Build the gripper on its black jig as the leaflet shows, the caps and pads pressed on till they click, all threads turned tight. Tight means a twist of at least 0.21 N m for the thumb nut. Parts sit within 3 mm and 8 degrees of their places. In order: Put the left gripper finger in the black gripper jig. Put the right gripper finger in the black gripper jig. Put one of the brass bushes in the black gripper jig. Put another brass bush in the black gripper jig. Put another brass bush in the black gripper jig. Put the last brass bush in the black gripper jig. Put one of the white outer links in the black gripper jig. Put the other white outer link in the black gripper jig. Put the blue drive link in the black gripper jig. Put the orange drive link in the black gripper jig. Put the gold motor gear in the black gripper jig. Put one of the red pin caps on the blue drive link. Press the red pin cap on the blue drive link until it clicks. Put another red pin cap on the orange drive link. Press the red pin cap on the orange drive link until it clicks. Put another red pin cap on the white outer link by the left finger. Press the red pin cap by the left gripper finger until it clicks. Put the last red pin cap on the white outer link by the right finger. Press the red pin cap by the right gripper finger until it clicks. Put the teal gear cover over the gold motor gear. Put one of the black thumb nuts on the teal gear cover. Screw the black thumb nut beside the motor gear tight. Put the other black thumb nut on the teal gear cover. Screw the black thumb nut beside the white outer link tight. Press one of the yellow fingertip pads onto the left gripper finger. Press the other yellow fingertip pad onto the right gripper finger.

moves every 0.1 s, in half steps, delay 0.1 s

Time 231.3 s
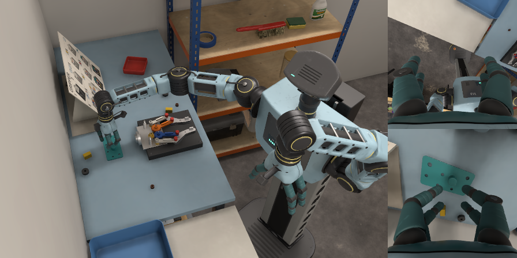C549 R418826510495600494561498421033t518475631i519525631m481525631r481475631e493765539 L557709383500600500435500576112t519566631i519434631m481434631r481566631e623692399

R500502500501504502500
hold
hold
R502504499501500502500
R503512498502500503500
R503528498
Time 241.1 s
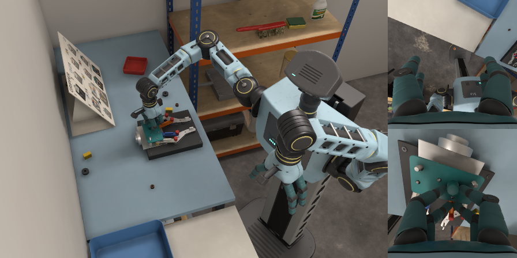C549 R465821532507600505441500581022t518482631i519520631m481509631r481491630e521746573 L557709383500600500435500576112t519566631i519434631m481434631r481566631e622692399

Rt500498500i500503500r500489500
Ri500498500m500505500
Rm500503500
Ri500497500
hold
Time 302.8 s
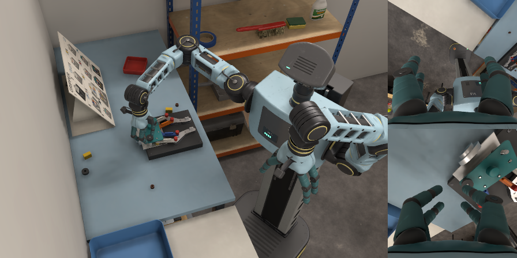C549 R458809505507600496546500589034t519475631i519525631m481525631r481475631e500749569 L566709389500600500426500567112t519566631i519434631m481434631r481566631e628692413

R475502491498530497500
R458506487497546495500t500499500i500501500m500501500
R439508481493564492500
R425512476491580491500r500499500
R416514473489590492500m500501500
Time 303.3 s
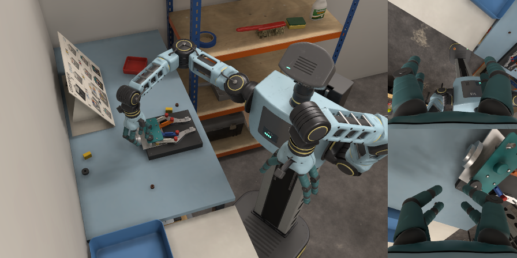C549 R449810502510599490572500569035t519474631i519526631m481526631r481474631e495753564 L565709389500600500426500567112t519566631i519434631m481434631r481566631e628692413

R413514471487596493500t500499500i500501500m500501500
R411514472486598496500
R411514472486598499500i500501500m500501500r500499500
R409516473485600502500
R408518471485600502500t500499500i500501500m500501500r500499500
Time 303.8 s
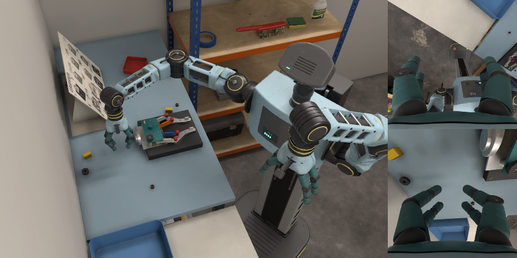C549 R431813496503597477600499510037t519473631i519527631m481527631r481473631e490758556 L566709389500600500426500567112t519566631i519434631m481434631r481566631e628692413

R408518471484600504500
R409518468485600506500
R410520470486600508500
R411520467487600510500i500501500m500501500r500499500
R412522469489598513500
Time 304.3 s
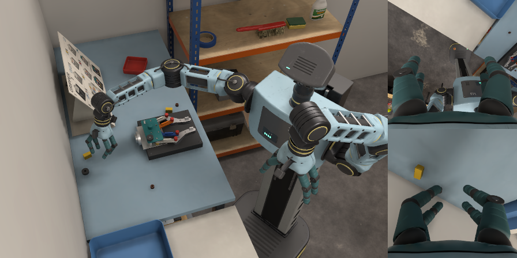C549 R412818490483595473583499444039t519472631i519527631m481527631r481473631e486763546 L566709389500600500426500567112t519566631i519434631m481434631r481566631e628692413

R414524468490596515500
R423526472492586514500
R435526474493574513500
R454524482497554511500
R470522487499538510500
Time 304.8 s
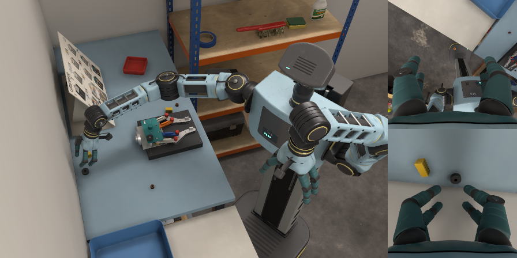C549 R396824484464592483541499409039t519472631i519528631m481528631r481472631e482768533 L565709389500600500426500567112t519566631i519434631m481434631r481566631e628692413

hold
R494506497
hold
hold
hold
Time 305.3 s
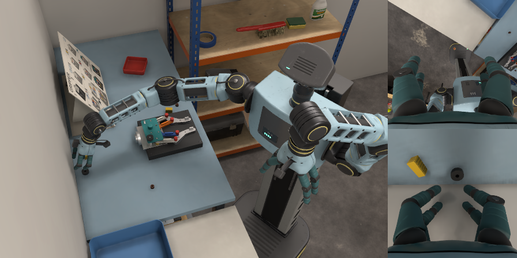C549 R393826484460591486532500405039t519472631i519528631m481528631r481472631e482769530 L566709389500600500426500567112t519566631i519434631m481434631r481566631e628692413

hold
R503502498
R503508496500498500500
R501518490500494500500
R501530486500490500500
R500538484500490500500
R503544485500490500500
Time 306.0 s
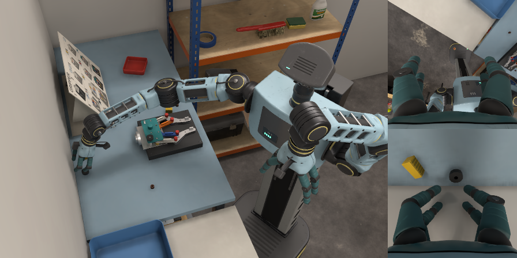C549 R393829482461591485535500406039t519472631i519528631m481528631r481472631e482770526 L566709389500600500426500567112t519566631i519434631m481434631r481566631e628692413

R501538490
R504532495t500506500i500494500m500494500r500506500
R503520498t500502500i500498500m500498500r500502500
R504512500t500505499i500491498m500491498r500508498
Rt500505500i500495500m500495500r500504500
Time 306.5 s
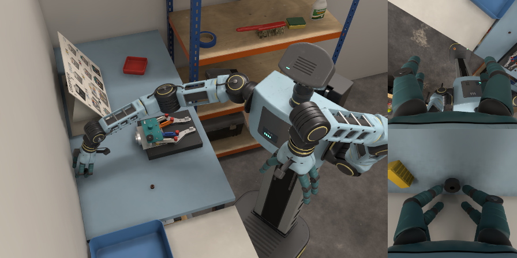C549 R393836480461591484539500408033t519476631i519525631m481525631r481475631e482773523 L566709389500600500426500567112t519566631i519434631m481434631r481566631e628692413

Rt500504500i500495500
Rt500503501i500496501m500497501r500503501
Rt500498500i500501500m500496500r500503500
Rr500504500
R503500501t500505499i500493498m500495498r500504499
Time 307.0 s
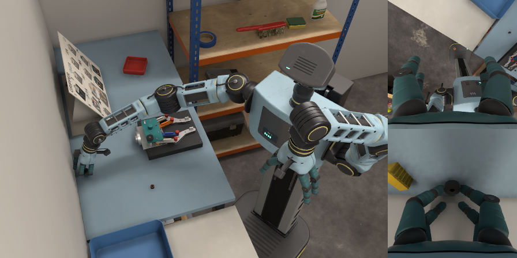C549 R393837480461591484538500408027t519478631i519521631m481518631r481481631e482773523 L566709389500600500426500567112t519566631i519434631m481434631r481566631e628692413

Rt500511497i500485495m500489495r500511496
Rt500515495i500479492m500483492r500517493
Rm500486494r500514494
Ri500479492
Rm500494498
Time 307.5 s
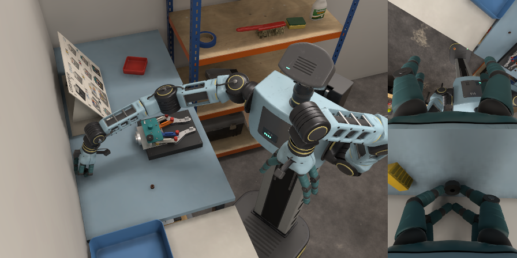C549 R393837480461591484538500408022t519481630i519519631m481505626r481493626e482773523 L566709389500600500426500567112t519566631i519434631m481434631r481566631e628692413

hold
R505496502
hold
hold
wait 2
R504490500
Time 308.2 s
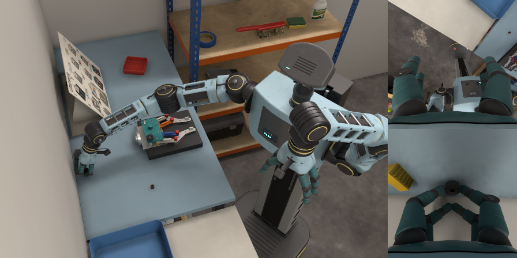C549 R393837480461591484538500408022t519481630i519519631m481505626r481493626e482773523 L566709389500600500426500567112t519566631i519434631m481434631r481566631e628692413

R505482502500498500500
R510468506500490500500
R520456516500478500500
R539450533500452500500e506472586
R558448555500426500500
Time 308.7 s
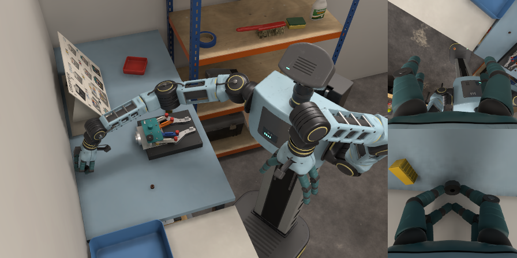C549 R395831482463591480548500412022t519481630i519519631m481505626r481493626e483770531 L565709389500600500426500567112t519566631i519434631m481434631r481566631e628692413

R573454569500406500500
R580460574500394500500
R582462573500390500500
R581466572499390498500
R581468572499390498500
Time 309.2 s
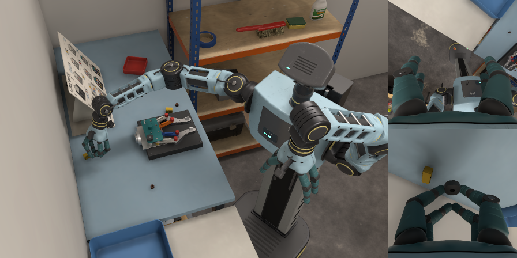C549 R410824496483591462592501462022t519481630i519519631m481505626r481493626e488763551 L566709390500600500426500567112t519566631i519434631m481434631r481566631e628692413

R581470572499390498500
R581472572499390498500
R581472572499388498500
R581474572501388497500
R581476572501390497500
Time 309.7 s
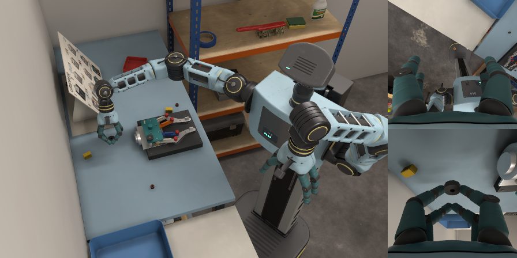C549 R426818510514591461594501535022t519481630i519519631m481505626r481493626e491759557 L566709389500600500426500567112t519566631i519434631m481434631r481566631e628692413

R582478569501390497500
R583480571501390497500
R583480571501390497500
R583482571501390497500
R584484568501390497500
